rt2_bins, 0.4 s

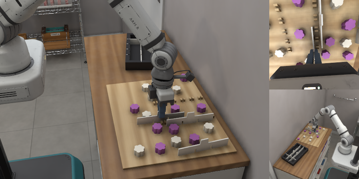R 568 -290 46, 0 0 -100, -1 -100 0, 4. Base. Camera 325 -1080 723, 15 80 -57, 98 -19 -1

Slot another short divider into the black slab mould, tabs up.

0 128 128 132 128 128 128 254 128 128 128
